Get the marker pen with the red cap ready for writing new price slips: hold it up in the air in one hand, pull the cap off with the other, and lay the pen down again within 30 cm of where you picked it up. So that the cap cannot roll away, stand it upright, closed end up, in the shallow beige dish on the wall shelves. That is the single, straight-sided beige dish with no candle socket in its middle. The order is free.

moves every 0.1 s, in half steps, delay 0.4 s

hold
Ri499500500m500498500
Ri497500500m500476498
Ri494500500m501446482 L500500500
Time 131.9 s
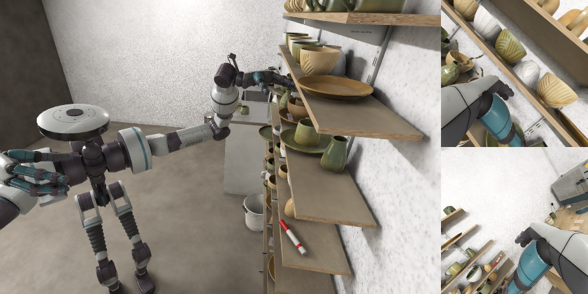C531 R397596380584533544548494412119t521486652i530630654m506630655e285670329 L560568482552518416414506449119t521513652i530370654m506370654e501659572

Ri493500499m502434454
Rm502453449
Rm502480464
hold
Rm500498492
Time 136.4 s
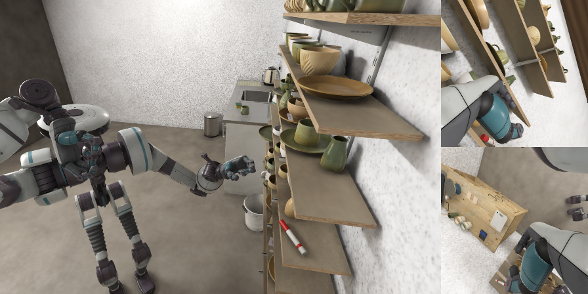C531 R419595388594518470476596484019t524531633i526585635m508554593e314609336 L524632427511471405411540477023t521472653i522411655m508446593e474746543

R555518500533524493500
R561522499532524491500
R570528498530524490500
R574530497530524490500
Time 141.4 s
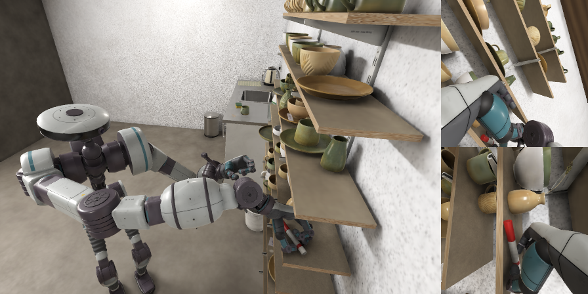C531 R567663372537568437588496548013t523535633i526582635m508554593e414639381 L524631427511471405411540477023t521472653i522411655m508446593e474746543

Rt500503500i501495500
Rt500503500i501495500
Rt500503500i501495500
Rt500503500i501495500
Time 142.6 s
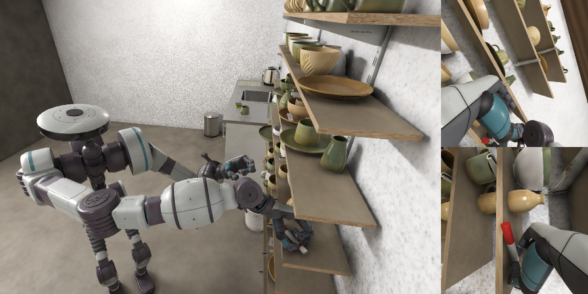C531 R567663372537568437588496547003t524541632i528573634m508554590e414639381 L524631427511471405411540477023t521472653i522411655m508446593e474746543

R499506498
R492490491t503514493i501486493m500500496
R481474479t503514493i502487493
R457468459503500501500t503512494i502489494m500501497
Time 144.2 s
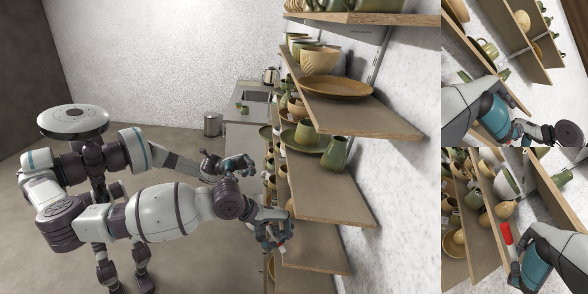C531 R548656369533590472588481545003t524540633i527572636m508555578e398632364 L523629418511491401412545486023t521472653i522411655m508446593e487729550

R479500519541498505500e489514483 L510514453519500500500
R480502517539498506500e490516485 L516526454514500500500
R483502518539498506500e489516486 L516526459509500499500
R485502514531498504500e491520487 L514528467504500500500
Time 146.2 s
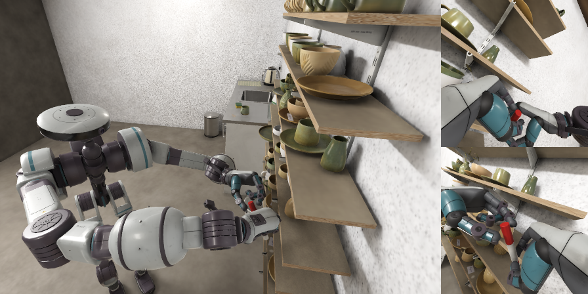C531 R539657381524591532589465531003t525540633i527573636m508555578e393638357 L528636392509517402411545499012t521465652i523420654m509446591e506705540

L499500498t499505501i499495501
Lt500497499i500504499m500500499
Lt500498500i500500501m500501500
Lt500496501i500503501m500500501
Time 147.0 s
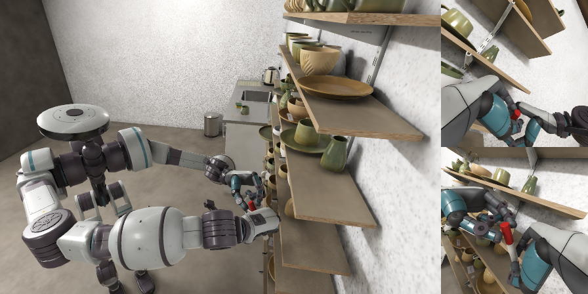C531 R539657381525591532589465531003t525540633i527573636m508555578e393638357 L528635392509517402411545499010t521463653i523420655m509446593e506705540

Lt500495499i501506498m500500499
Lt501490497i502511496m500500496
Lt501485495i502515494
Lm500500496
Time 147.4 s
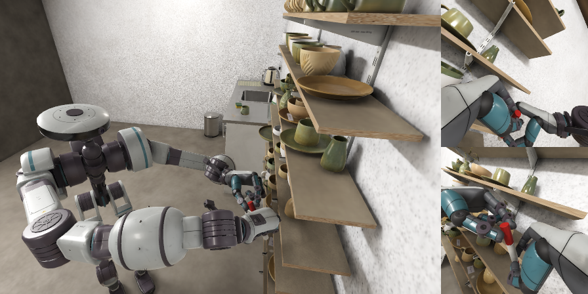C531 R539657381525591532588465531003t525540633i527572635m508555578e393638357 L528635392509517402411545499005t522461654i524425656m509446593e506705540

Lt501484495i502515495m500500496
Lm500500496
Lm500500496
hold
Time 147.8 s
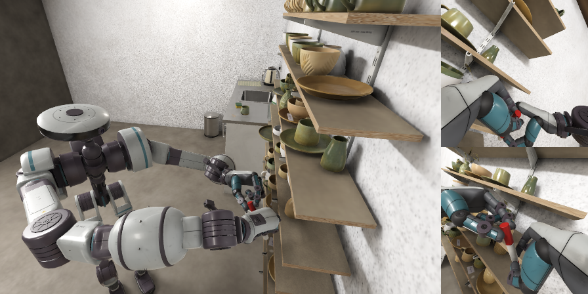C531 R539657381525591532588465531003t525540633i527572635m508555578e393638357 L528635392509517402411545499003t521460653i524427655m509446589e506705540

Lt502485496i503516495m500500496
Rt500503498i500498499
Rt500501500i500499500 Lm500500496
Rt500499500i500501500
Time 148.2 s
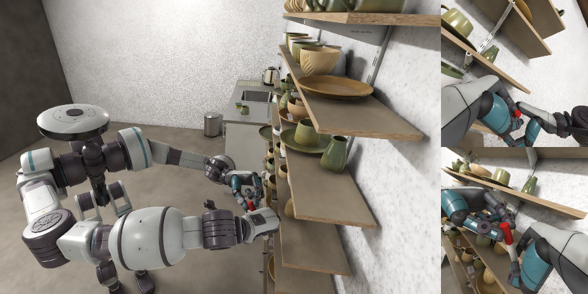C531 R539657381525591532588465531003t525540633i527572635m508555578e393638357 L528635392509517402411545500003t521459653i524426655m509445584e506705540

Lm500499498
Rt500499500i500501500
Rt500499500i500502500
Rt500495500i499505500m500500501
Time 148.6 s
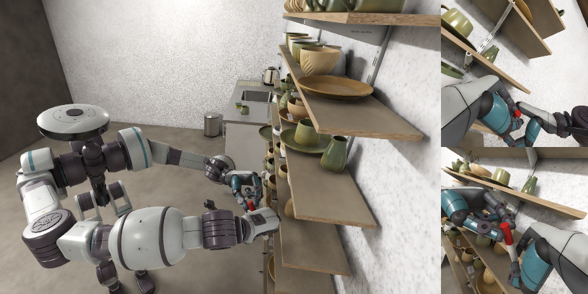C531 R539657381525591532588465531004t524540633i527573636m508555578e393638357 L528635392509517402411545499003t521459653i525427655m509445580e506705540

Rt500496500i499507500m500499507
Rt500498500i499504500m500499510
Rt500501500m500499510
R501502502m500500507
R499504506m500500505
R500504507t500503500i500496500
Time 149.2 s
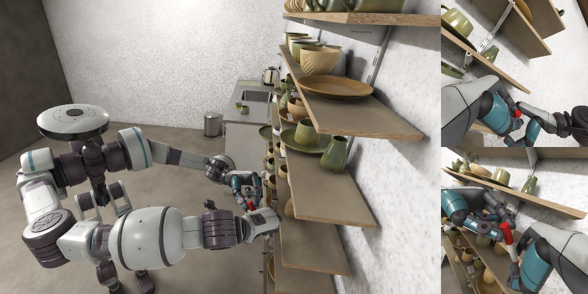C531 R539657381525591532589465531011t524535633i526579636m508555580e393638357 L528635392509517402411545500003t521459653i525427655m509444579e506705540

Rt500504500i501495500
Ri501495500
Rt500503500i501495500
Ri500495500
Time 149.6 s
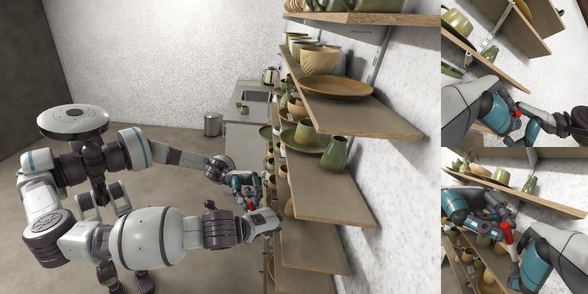C531 R539657382524591532589465531011t524536633i526580636m508554591e393638357 L528635392509517402411545499003t521459653i525427655m509444579e506705540

Rt500500499i500498499 Lt503485495
Rt501503497i501496497m500500497
Rt501506496i502494495m500499496 L500500500
Rt501507497i501494496m500500496
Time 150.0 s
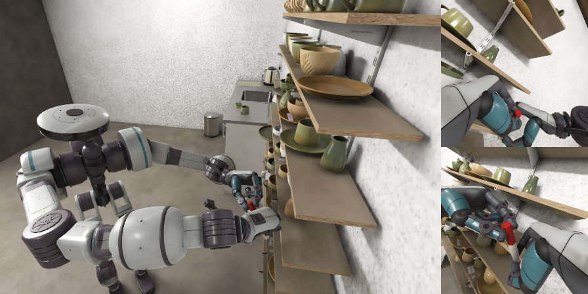C531 R539657382525591532589465531004t524540634i527574636m508554592e393638357 L528635392509517402411545500003t521459653i525427655m509444579e506705540

Rt501508497i501492497m500500496
Rm500500496
Rm500500496
Rm500500496
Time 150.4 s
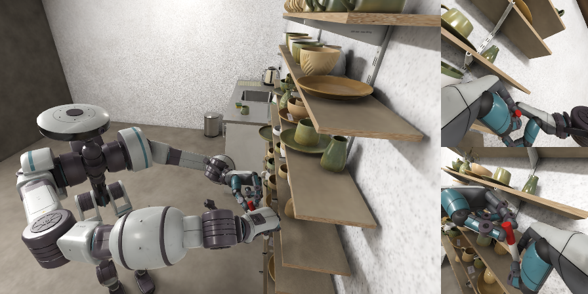C531 R539657382524591532589465531002t525540632i527573634m509554589e393638357 L528635392509517402411545499003t522459653i525427655m509444579e506705540

Rt501510496i502491495m500500496 Lt503481494i503519493
Rt502517492i503484491m500501497 Lt504468488i505531487m500500501
Rt503523489i504479487m500501498 Lt506459482i507540480
R502506496m500501498 L497494502t506459481
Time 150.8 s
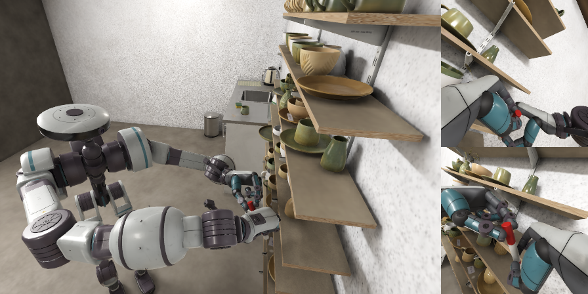C531 R539657382525591532589465531002t524540632i527572635m509554584e393638357 L528635392509517402411545499003t522459653i525427655m509444579e506705540

R506514494t504523489i505478487m500501498 L492486505m500500499
R509522492 L489480509t506463484i507536483
R512528490 L487472513t508460481i508540479
R513524491i505478486 L489476512t508462483i508538481
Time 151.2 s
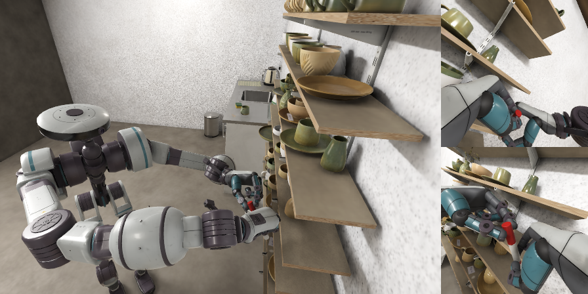C531 R539657382525591532588465531002t524541632i527572635m509555581e393638357 L528635392509517402411545499002t522459653i524428655m509445580e506705540

R512522490 L488476510t507468488i506532486m500499498
R509514492 L493484507t506475491i505525490m500499497
R502504496 Lt504481494i503519493m500499498
Li501520493m500500501
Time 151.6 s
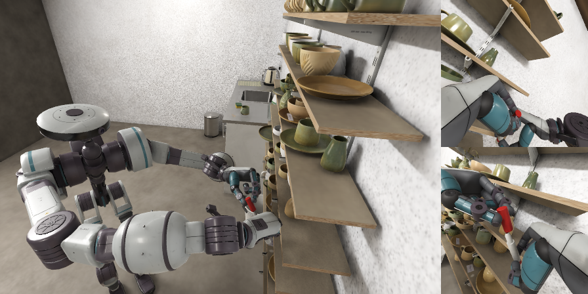C531 R541661380524591532588465531002t524542632i527572635m509556579e394640358 L525632394509517402411545499001t521458653i524427655m509445579e506704540

Lt504481494i499521492
R500500500
R502498499496500498500t503519491i504481488 L505502511499498503500t504484495i503516494
R501494497490500495500t502515493i503484491m500500499 L512504530502490506500t503486496i502514495e497486528
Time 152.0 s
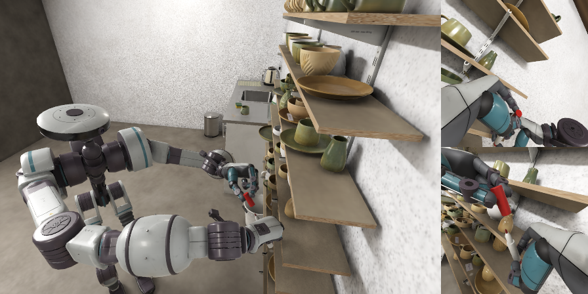C531 R542664379524591532588465531002t524542632i527572635m509556579e396642359 L524629395509517402411545499003t521458653i526427656m509443576e507702540

R500488496482500490500t502513495i503486493 L523504559503482512500t503488497i502512496
R497482495471500485500t502511496i503488494 L531504582505474518500
R497480495465502482500t502510496i502489494 L537508595507470522500t502487496i502513496
R498478494465502482500t502509496 L542508599508468523500t501486496i502514496e488464555
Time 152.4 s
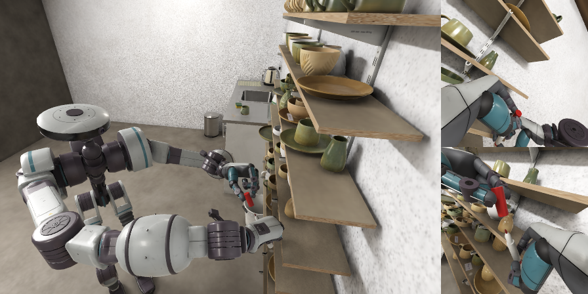C531 R542663379526592529588465532002t524542632i527572635m509556579e396641359 L526630398511517402410543497003t523459653i524427655m509444578e507701543

R500480493465500482500t502509497i501490495 L545508599508466523500t501485495i502515495e489470550
R500484493463500483500t502508497 L545508599508466523500t502484495i503516495
R500484493462500482500i502491495 L545510599510466522500t502483495i503517494
R499482491464500481500 L545508599510466522500t502484495
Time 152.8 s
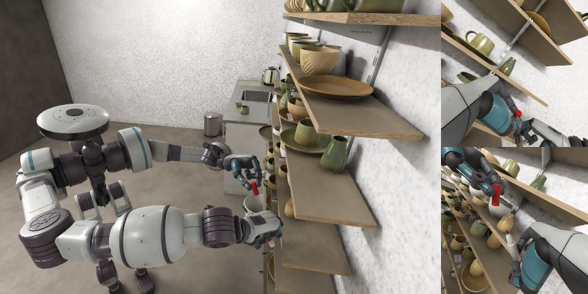C531 R542660377535593512585463538002t524542633i527572636m509556578e392636356 L532631413524522406407533484004t524459653i524427655m509444578e505697551

R497482492465500482500 L545508599508466523500
R499484491465500482500 L545506599508464523500i502516495e498484516
R506484491463502483500 L548510600509464525500e499478517
R516488492463504486500t502508497 L549508599509466525500e500478514
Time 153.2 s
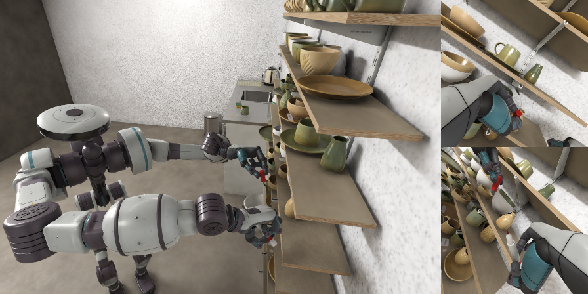C531 R543657374547588488580464548003t524541633i528572636m509556578e386628354 L542634434540532414409519464003t523459653i524427655m509444578e502695559

R542494492464506492500 L560510593508468523500t501485496e501482509
R577508491466512503500e575504566 L575514583509470521500e501480509
R601520490473516510500e608560571 L588522562508474516500e501480509
R608526490481518515500e620588582 L597526535505482511500e501482509
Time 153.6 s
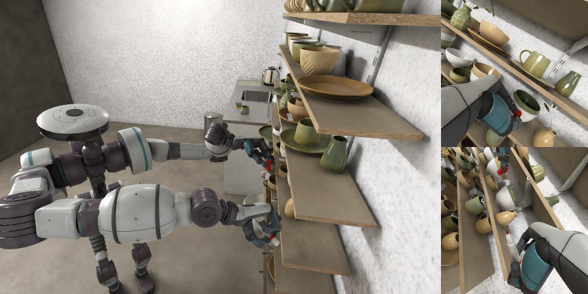C531 R544653371557576467576467556003t524541633i528572635m509556578e382617356 L551636454552543426417507445003t523459653i524426656m509444578e501694562

R597526488486518516500e616590599 L590526514503488508500
R575520495490514514500e600574604 L570516505
R551512498494510509500 L549508502
R523506499495506503500 L523502499
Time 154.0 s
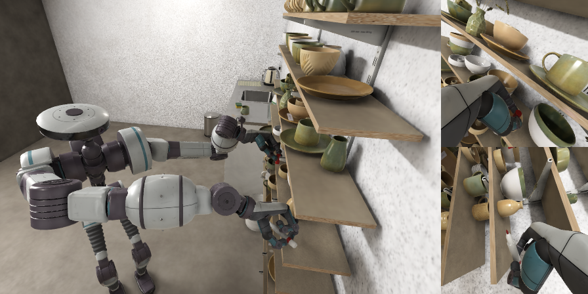C531 R559654368552568448581481555003t524541633i528572635m509556578e395616367 L567639470558554439428499431003t522459654i524427656m509444578e501692563

L508500497
R500502496
hold
R501502502 Lt501485495i502514495
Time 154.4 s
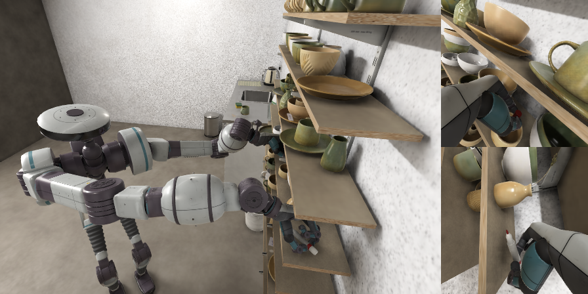C531 R573657367541569440587491549003t524541633i528572635m509556578e415631387 L580643470559556441430498428004t522459654i524427656m509444578e501688564

L501500502t501489497i502511497
L501502502t501487496i502513496
R502506499499500498500 L501512502500500500500t502485495i502514495
R502512499496500498500e495508489 L500528500502500499500i502515495
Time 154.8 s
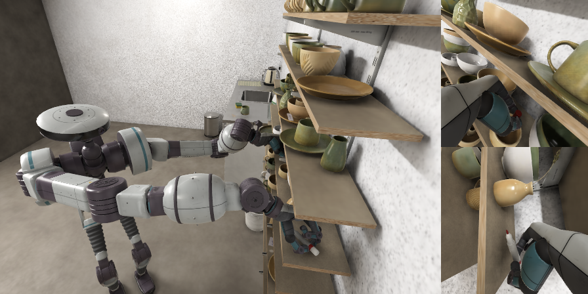C531 R573658367541568439587492549003t524541633i528572635m509556578e417632389 L580643470559555441431498428004t522459654i524427656m509444578e501688564

R503518501493500497500e496512486 L500542500503500498500
R502518503e497512488 L503548501503502498500
R502516503497500499500e497512492 L503542501
R500510500 L500530500t502485496i502514495
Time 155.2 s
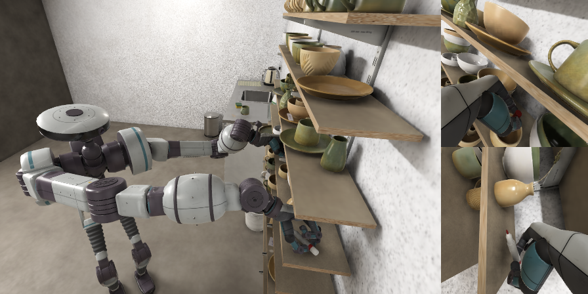C531 R573658367541567439587491549003t524541633i528572635m509556578e417632389 L580644470560555442431499428004t522460653i524427655m509444578e501689564

R500508500499500498500 L499518498500500500500t502487497i502512496
R499510498 L499516498t501491498i501508497
R499508498 L500512500t501492498i501507498m500501501
Lt500491498i501508498
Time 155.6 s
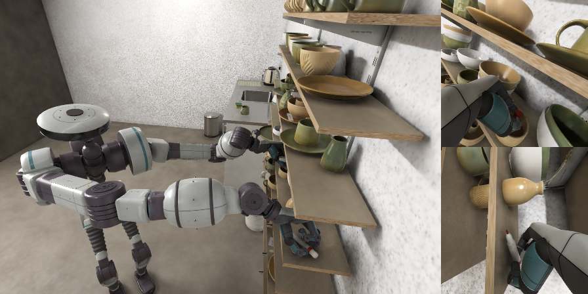C531 R573661367542565437587492549003t524541633i528572635m509556578e416634386 L580652470560556443430501428004t522460653i524427655m509444578e499697564

Lt500490497i502510497
Lt499488497i502512497
Lt499487496i502513496
Rt501505498i500494497 Lt499491498i501509498
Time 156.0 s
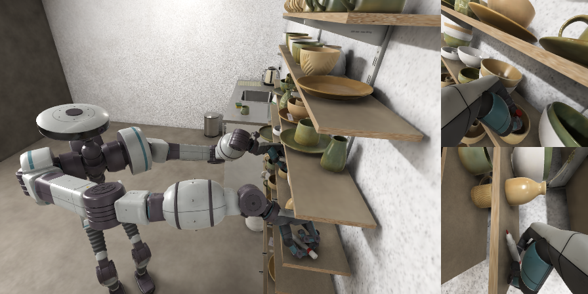C531 R573662367542564436587491549003t524541633i528572635m509556578e416635385 L580654470560555443430501428004t524460653i524427655m509444578e497699564

Rt500501500i500499500 Lt500498499i500502499
Rt500499500i501500500 Lt500501500i500499500
Ri501501500
Rt500499500 Lt500501500i500499500
Ri500501500 Li500499500
Rt500496500i499504500 Lt499504500i499496500
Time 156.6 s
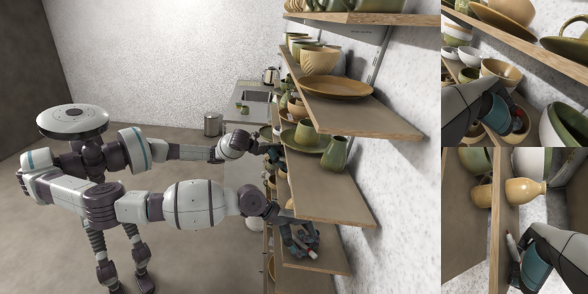C531 R573663367542564436587491549003t524540633i527572635m509556578e415635385 L580654470560555443430501428004t524460654i524427656m509445579e497700564

Rt501492500i498511500m500499505 Lt498508500i499491499m500501505
Rt501490502i498513500m500498509 Lt498505500i499493499
Rt501491501i498509500m500498509 Lt498502499i499495499m500501509
Rt501493501i499501500m500500508 Lt497502500i499496500m500500507
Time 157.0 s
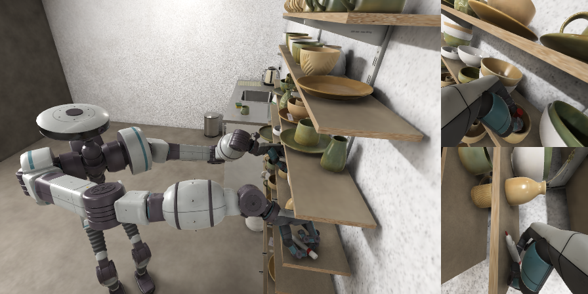C531 R573662367542564436587491549006t524539633i528573635m509556578e415635385 L580655470560556443430501428007t525462654i524425656m509445579e497700564

Ri500498500m500501506 Lm500499505
Lt497501500i499498500m500500505
Rt502498501m500500502 Lt498496499i500502499m500500503
Rt502499501m500500501 Lt499491498i501508498m500500498
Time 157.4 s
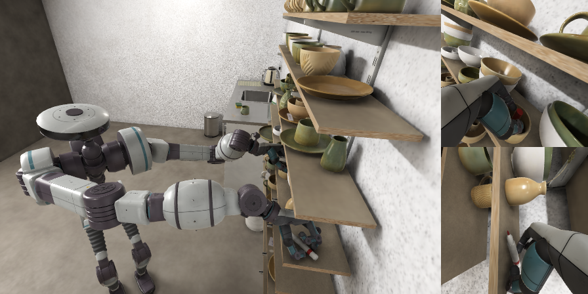C531 R573662367542564436587492549019t523531633i526586635m509554586e416635385 L580655470560556443431501428013t524466653i523419654m509446585e497700564

Lt500487497i502512498m500500496
Rt503500501 Lt500491498i501508499m500500496
Rt503501500 Lt500498500i500501500m500500496
Rt503501501 Lt499503501i499496501m500500496
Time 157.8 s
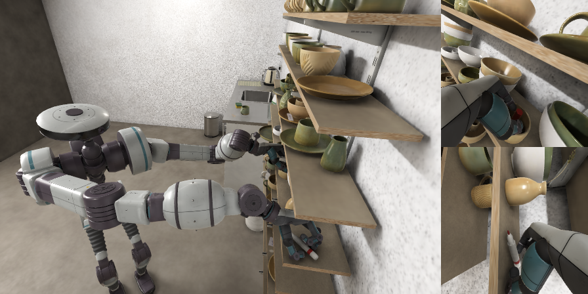C531 R573663367542565436587492549021t523528633i526584635m509554592e416635385 L580655470560556443431501428012t523465653i523419654m509446592e497700564

Lm500500496
Rt502501501 Li500499501m500500498
Lt500504501i500498501m500500504
Lt499507501i499496500
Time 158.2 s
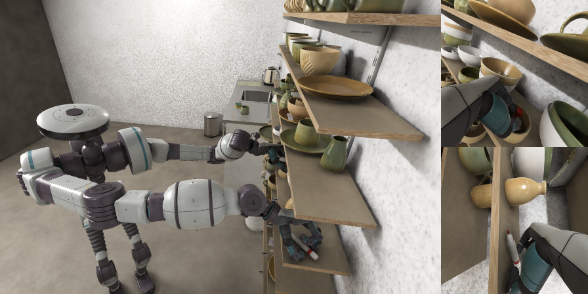C531 R573662367542564436587492549020t524529633i526584635m509554592e415635385 L580655470560556443430501428002t522458652i524425653m509446587e497700564

Lt499507501
Lt499506500i499497500m500500503
Rt502500501 Lt499505501
R502502503 L502498499t499505501i499497501m499500503
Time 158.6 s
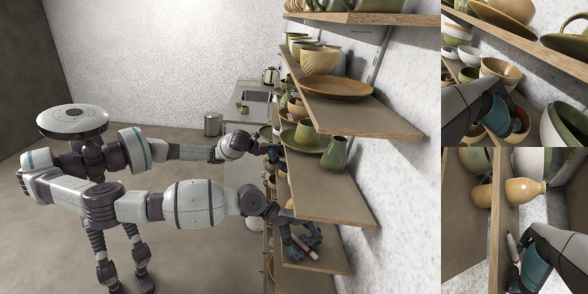C531 R572662367542564436587492549018t524530633i526584635m509554592e415635385 L580655470560556443430501428006t522461653i524422655m509446584e497700564

R498488508 L498482501m499500503
R491476513 L495466503
R478468510t500501500e480486472 L484460508t499500500i500500499m500500502
R457470504t499498499i500503500e465488449 L463464509t500499499i500499499
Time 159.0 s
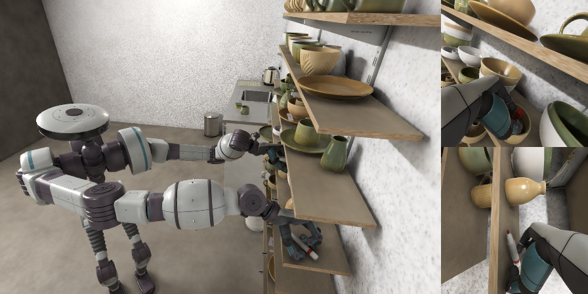C531 R572662367542565436587492549018t524531633i526584635m509554592e415635385 L580655470560556443430501428012t522465653i523419654m509446589e497700564

R431480492t498494500i499506500e439482420 L434476509t500502499i499494499
R412486485t499494500i499506500e424488404 L411484510t501506499i499492500
R399490479t499497500e415498400 L398492511t500506500
R395492482i500502500e414508408 L401492512
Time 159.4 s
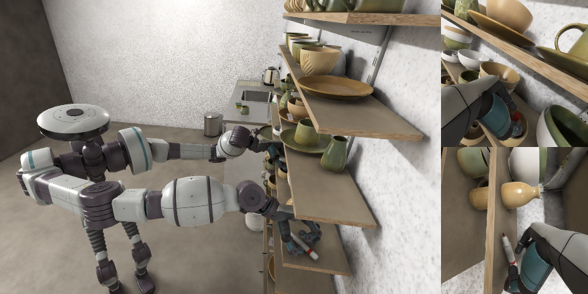C531 R571659369542564436587492549018t526531634i526584635m509554592e413632383 L579650471560556443430501428017t521469654i523418655m508446592e499696564

R398490482e418520417 L421492510
R409492485e427528431 L448498507
R429496486e449532450 L476500503
R453496490e468530468 L493500500e501496497
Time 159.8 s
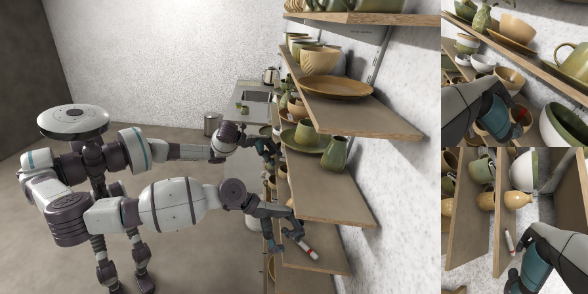C531 R555655367543564436587491549027t524525634i525590635m509554592e399630365 L563646473560555442430501428025t521473653i522410654m508446593e498699564

R476502496e487522484 Le500492504
Re498506497
hold
hold
